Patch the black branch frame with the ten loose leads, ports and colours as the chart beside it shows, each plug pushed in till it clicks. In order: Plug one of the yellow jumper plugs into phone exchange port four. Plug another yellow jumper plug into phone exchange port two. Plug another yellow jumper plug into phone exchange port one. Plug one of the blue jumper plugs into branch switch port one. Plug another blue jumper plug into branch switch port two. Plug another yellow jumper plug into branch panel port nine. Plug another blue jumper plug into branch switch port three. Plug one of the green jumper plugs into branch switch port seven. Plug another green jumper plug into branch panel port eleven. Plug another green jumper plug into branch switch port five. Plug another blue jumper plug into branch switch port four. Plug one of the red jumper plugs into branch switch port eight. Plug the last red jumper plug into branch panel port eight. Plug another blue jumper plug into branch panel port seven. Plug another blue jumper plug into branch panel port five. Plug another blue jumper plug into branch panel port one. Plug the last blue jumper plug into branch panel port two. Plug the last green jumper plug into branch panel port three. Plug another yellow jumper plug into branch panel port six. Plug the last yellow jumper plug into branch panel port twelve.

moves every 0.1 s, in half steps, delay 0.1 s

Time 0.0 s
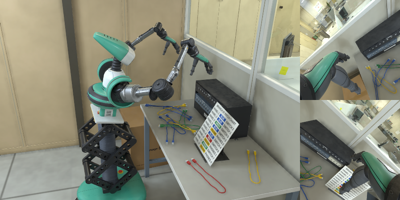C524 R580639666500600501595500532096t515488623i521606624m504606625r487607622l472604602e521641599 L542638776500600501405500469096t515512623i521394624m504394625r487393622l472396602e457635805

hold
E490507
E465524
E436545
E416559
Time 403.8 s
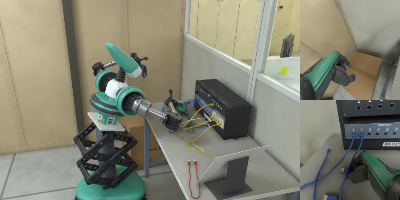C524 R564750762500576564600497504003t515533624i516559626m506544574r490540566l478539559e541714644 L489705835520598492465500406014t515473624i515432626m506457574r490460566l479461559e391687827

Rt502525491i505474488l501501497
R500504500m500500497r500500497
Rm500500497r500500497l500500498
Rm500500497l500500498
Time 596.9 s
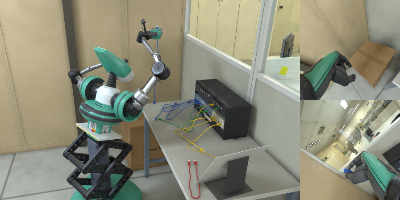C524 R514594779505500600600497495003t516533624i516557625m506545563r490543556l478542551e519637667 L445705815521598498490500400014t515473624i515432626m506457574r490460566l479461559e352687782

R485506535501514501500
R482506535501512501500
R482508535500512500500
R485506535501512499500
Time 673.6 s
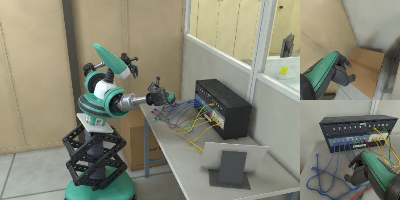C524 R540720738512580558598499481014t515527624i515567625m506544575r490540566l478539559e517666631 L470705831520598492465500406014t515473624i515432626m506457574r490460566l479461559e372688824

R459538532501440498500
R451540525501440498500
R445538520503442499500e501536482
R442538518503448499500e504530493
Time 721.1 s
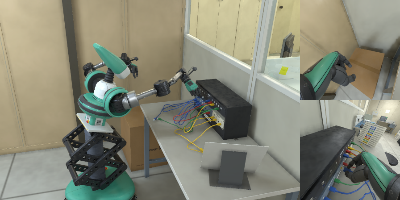C524 R593706728547588503528489405000t517537624i519560625m506545563r490543555l478542550e522670677 L470705831520598492465500406014t515473624i515432626m506457574r490460566l479461559e372687824

hold
R499500497
R498500492t501522491i504478490 B502501500
R496500486 B504503501
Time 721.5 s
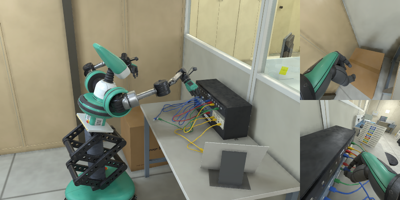C524 R593706728546589503528489405000t522536624i516559625m506545563r490543555l478542550e522670677 L470705831520598492465500406014t515473624i515432626m506457574r490460566l479461559e372687824

R495498481t498522491 B506504502
R492500477499502502500i498476488 B507505503
R492498470 B509506504
R489500466t507521491i497476488 B510507504
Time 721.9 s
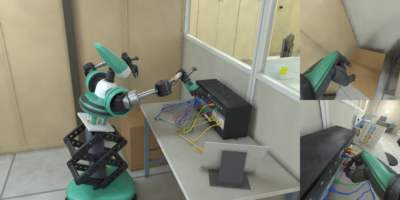C524 R593706728546589503528489405000t514537624i521559625m506545563r490543555l478542550e524670675 L471705835520598492465500406014t515473624i515432626m506457574r490460566l479461559e372687826

R487498462500502500500t509522491i501478490 B512507504
R487500458 B513508505
R489500456500502500500 B514509506
R487500455500504500500t500523491i504480491 B514509506
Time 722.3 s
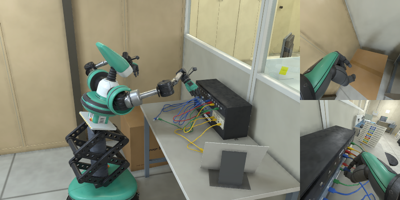C524 R593706727546589504528489405001t522536624i516558625m506545563r490543555l478542550e528669673 L472705841520598493467500406014t515473624i515432626m506457574r490460566l479461559e373687831

R486498457 B514509505
R486500457t497522491i503479491 B513509505
R487500457501502503500i500477489 B513509505
R487498459 B512508505
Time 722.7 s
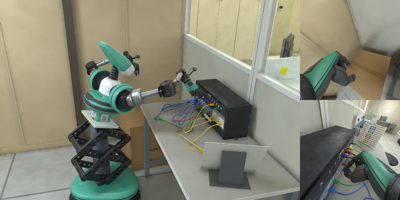C524 R593706727547588504528489405001t519536624i522559625m506545563r490543555l478542550e532669671 L472705848520598493468500405014t515473624i515432626m506457574r490460566l479461559e374687836

R488498462500502500500t504522491 B512508505
R490500468500502500500i503478491 B510507504
R491500473 B509506504
R493500477499502502500 B507505503
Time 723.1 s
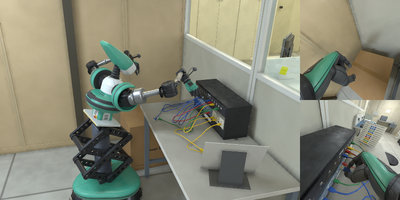C524 R593706727546589504528490405001t519536624i524558625m506545563r490543555l478542550e534669670 L473705854520598493469500405014t515473624i515432626m506457574r490460566l479461559e375687841

R493498481t503523491i494476488 B506504502
R496498488t507522491i491477488
Rt511522491
Ri501479490
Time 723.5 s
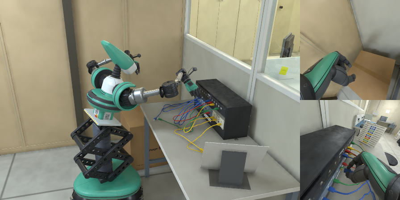C524 R593706727546589503528489405001t516535624i517558625m506545563r490543555l478542550e535670670 L473705856520598493470500405014t515473624i515432626m506457574r490460566l479461559e375687843

Rt506524490i503480491
R500500500t501525490i500479490
Rt502525490i492477488
Rt507524490
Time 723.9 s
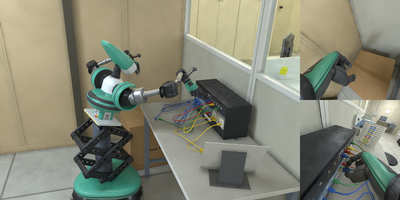C524 R593706727546589503528489405001t517536624i522558625m506545563r490543555l478542550e535670670 L473705856520598493470500405014t515473624i515432626m506457574r490460566l479461559e375687843

Ri501479490
hold
Rt500524490
Ri496476488
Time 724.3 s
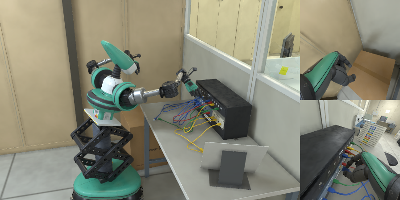C524 R593706727546589503528489405001t523535625i526558625m506545563r490543555l478542550e535670670 L473705856520598493470500405014t515473624i515432626m506457574r490460566l479461559e375687843

hold
Rt505524490
Rt505524490i502480491
hold
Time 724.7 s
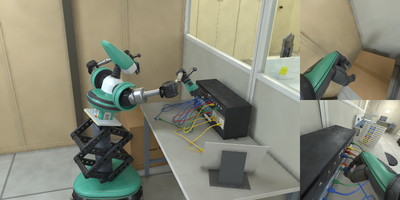C524 R593706727546589503528489405001t523536624i516558625m506545563r490543555l478542550e535670670 L473705856520598493470500405014t515473624i515432626m506457574r490460566l479461559e375687843

Rt499523491
Rt496522491
hold
Rt495521492
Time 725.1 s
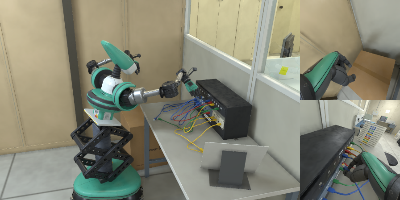C524 R593706727546589503528489405000t525537624i516558625m506545563r490543555l478542550e535670670 L473705856520598493470500405014t515473624i515432626m506457574r490460566l479461559e375687843

hold
hold
Rt496521491i504479490
hold
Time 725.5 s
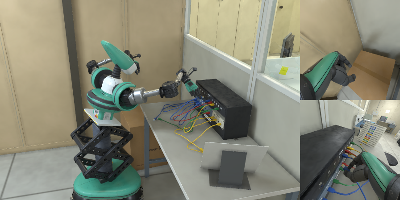C524 R593706727546589503528489405000t522536624i516559625m506545563r490543555l478542550e535670670 L473705856520598493470500405014t515473624i515432626m506457574r490460566l479461559e375687843

hold
hold
hold
hold
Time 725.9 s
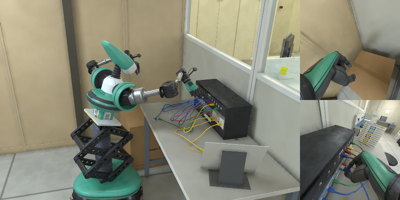C524 R593706727546589503528489405001t519536624i517559625m506545563r490543555l478542550e535670670 L473705856520598493470500405014t515473624i515432626m506457574r490460566l479461559e375687843

hold
Rt499523491i503478490
hold
hold
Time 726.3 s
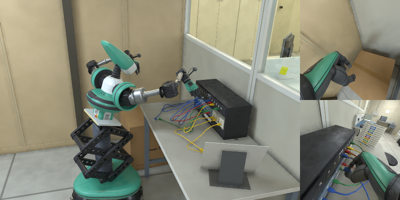C524 R593706727546589503528489405001t518536624i516559624m506545563r490543555l478542550e535670670 L473705856520598493470500405014t515473624i515432626m506457574r490460566l479461559e375687843

hold
hold
hold
R508498503504500509500e498492506
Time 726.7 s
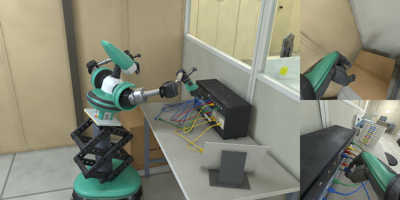C524 R593706727546589503528489405001t518536624i516558624m506545563r490543555l478542550e535670670 L473705856520598493470500405014t515473624i515432626m506457574r490460566l479461559e375687843

R518498505507500519500e497484512
R522496507508500524500e496476521
R520496506508500521500e498480522
R512496503504500512500e499488516
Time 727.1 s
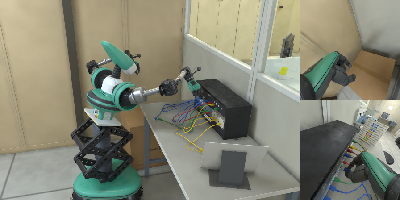C524 R596706728534594507529497404001t517536624i516558624m506545563r490543555l478542550e535667672 L473705856520598493470500405014t515473624i515432626m506457574r490460566l479461559e375688843

Re498492506
hold
hold
hold
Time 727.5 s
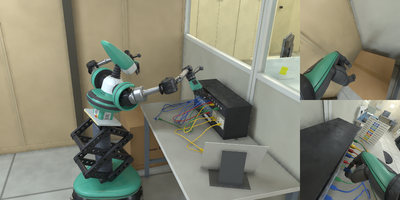C524 R597706728531595508529499404001t517536624i516558624m506545563r490543555l478542550e534665674 L473705856520598493470500405014t515473624i515432626m506457574r490460566l479461559e375687843

Rt499523491
hold
hold
hold
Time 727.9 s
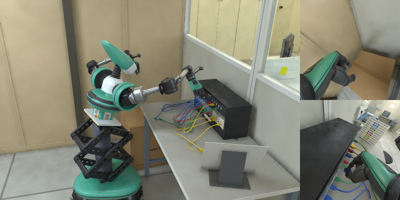C524 R597706728531595508529499404001t515536624i516558624m506545563r490543555l478542550e534665674 L473705856520598493470500405014t515473624i515432626m506457574r490460566l479461559e375687843

Rt503523491i504479491
R500498500502504501500
R502498501504508500500
R503498502506510499500e497492508
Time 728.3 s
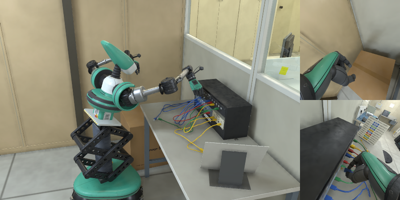C524 R597706728531595508527500404001t514536624i516559624m506545563r490543555l478542550e534665674 L473705856520598493470500405014t515473624i515432626m506457574r490460566l479461559e375687843

hold
R504498500
R506498502t505523491
R508500503
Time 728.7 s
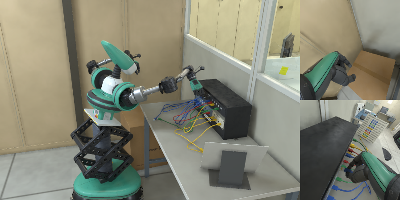C524 R597706729532594509523502403001t514536624i516559624m506545563r490543555l478542550e534664675 L473705856520598493470500405014t515473624i515432626m506457574r490460566l479461559e376688843

R510500504
R511498502
R509498501
R508500503
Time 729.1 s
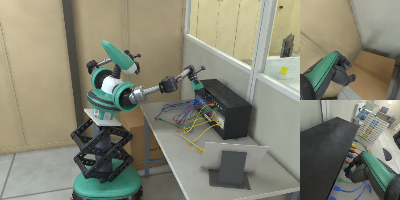C524 R599706729532594509523502403001t515536624i516559624m506545563r490543555l478542550e534664677 L473705856520598493470500405014t515473624i515432626m506457574r490460566l479461559e376688843

hold
hold
hold
hold
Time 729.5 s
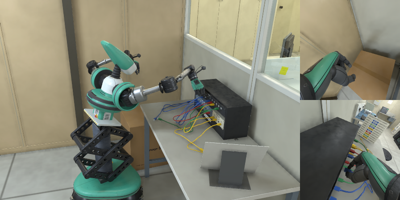C524 R600706729532594509523502403001t514536624i516559625m506545563r490543555l478542550e534664678 L473705856520598493470500405014t515473624i515432626m506457574r490460566l479461559e376688843

R510502504502504501500t505527488i504475489
R516502508503510502500t506530486i506473487
R521502511504512500500t506530486i505472486
R523502512504512500500i505470485
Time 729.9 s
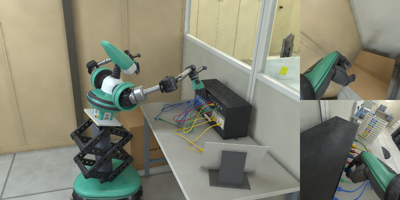C524 R601706730531595509519503402000t513537624i516559625m506545563r490543555l478542550e534664680 L473705856520598493470500405014t515473624i515432626m506457574r490460566l479461559e376688843

R524504511504510500500
R526506512504508500500
R524506511504506498500t509528487
R522506510504504498500
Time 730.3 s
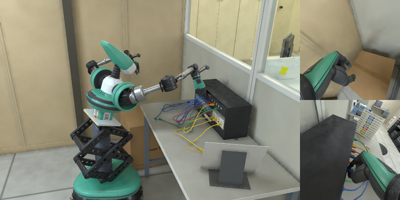C524 R603705731531595509511506401000t508539623i516560625m506545563r490543555l478542550e535665685 L472704855520598494470500405014t515473624i515432626m506457574r490460566l479461559e376688843

hold
hold
R513506509
hold
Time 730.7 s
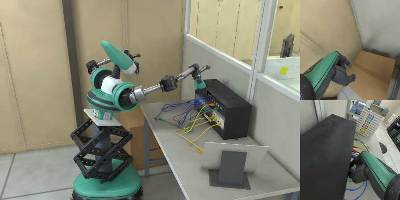C524 R604705731531595509509507401000t505540622i516560625m506545563r490543555l478542550e535666686 L472704855520598494470500405014t515473624i515432626m506457574r490460566l479461559e376688843

Rt511524489i505472487
R507506507t505511497i502487496
R498506503t500499500i500499500
R496506502t500498500i499500500
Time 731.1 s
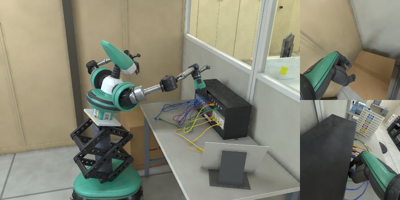C524 R604705731531594509509507401000t505540622i515562626m506545563r490543555l478542550e535666686 L473705856520598494470500405014t515473624i515432626m506457574r490460566l479461559e376688843

Rt500498500i500500499
R499502502t500497500i500500499
Rt500496500i500502499
hold
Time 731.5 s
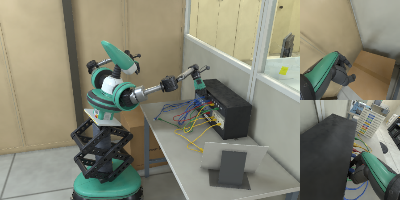C524 R604706732532594510510507401003t505537622i515565625m506545563r490543555l478542550e535665685 L473705856520598493470500405014t515473624i515432626m506457574r490460566l479461559e376688843

hold
hold
R497490498e497490501
R492480497e496484500
R483468504t503496501i500499500m500499503r500498502l500499502
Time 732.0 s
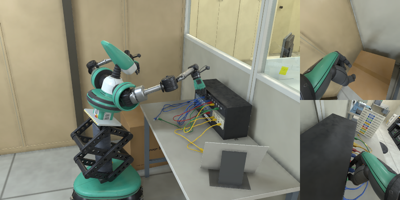C524 R603706732531594510510507401006t505535622i515567625m506545563r490543555l478542550e535665685 L473705856520598493470500405014t515473624i515432626m506457574r490460566l479461559e376688843

R475466513499498497500t506495502i500498500m500499507r500499504l500499503e488474500
R462474530499494494500t507495502r500498507l501498506e486470503
R449486553500492493500t506495501i500501500m500500503l501499503e488476511
R435506579499490490500t504496501m500500502e489482529
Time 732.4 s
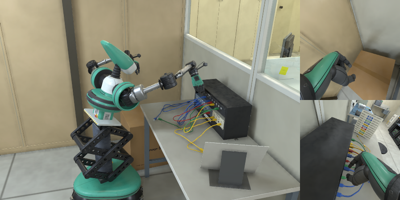C524 R599700734533594510512506401009t511530623i515565625m507543568r490541560l478540554e533660684 L473705856520598493470500405014t515473624i515432626m506457574r490460566l479461559e375687843

R426524597500486486500m500500502r500500502l500500502e486480544
R421536609498484485500r500500502e487488558
R420536610500484486500m500500502r500500502e487496568
R419538612500484486500m500500502r500500502l500500502e484502577
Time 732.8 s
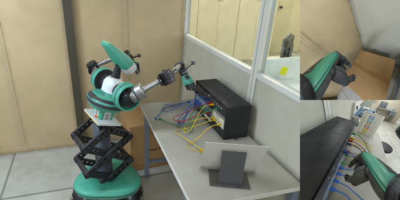C524 R584703753541590513522504402014t514526624i515567625m507543571r490540564l478540557e530656693 L473705856520598493470500405014t515473624i515432626m506457574r490460566l479461559e376688843

R422542611501484484500m500500502
R430544609501484484500m500500502
R442550605501482484500l501499501
R467562595502482485500
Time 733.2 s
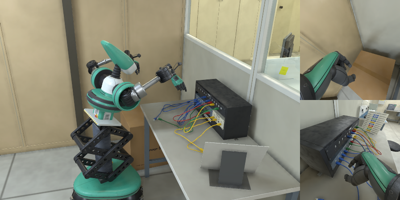C524 R568712776549585518533500405014t514526624i515567625m507543573r490540566l478540559e526658710 L473705856520598493470500405014t515473624i515432626m506457574r490460566l479461559e375687843

R494576584502484485500
R524588570502486485500
R540590559503486488500e494578546
R546576544503488492500e503584528
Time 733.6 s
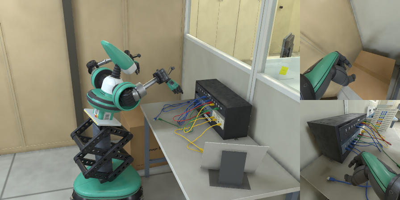C524 R566727795556579524543497410014t515526624i515567625m507543573r490540566l479539559e522668726 L473705856520598493470500405014t515473624i515432626m506457574r490460566l479461559e375687843

R541560529502492494500e504578519
R528538516e502554508
R517524506e502534504
R512506500
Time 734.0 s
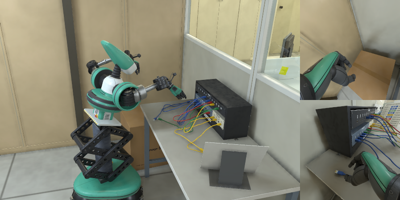C524 R573740802558577528548496412014t515526624i515567625m507543573r490540566l479539559e521684731 L473705856520598493470500405014t515473624i515432626m506457574r490460566l479461559e375687843

hold
hold
hold
R508506503
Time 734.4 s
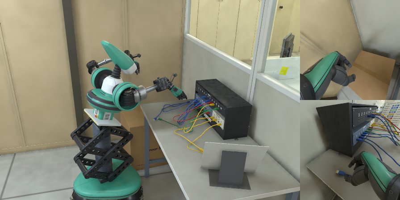C524 R575741803558576528548496412014t515526624i515567625m507543573r490540566l479539559e522685731 L473705856520598493470500405014t515473624i515432626m506457574r490460566l479461559e375688843

R517512506e496522507
R526522512e491538511
R529528514500498500500t501503500i500498500e486544515
R526532512t500505500i500496500e483544515
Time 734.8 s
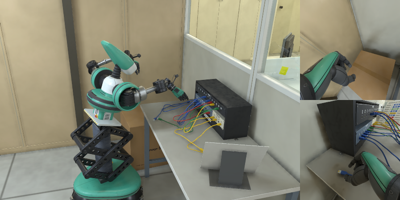C524 R579745804558577528548496412014t515526624i515567625m507543573r490540566l479539559e521689733 L473705856520598493470500405014t515473624i515432626m506457574r490460566l479461559e376688843

R518530509t500505500e482540513
R510524504t500505500i500496500e487530509
R505516503t500505500i500496500e492520505
R503510502t500504500i500496500e496514502
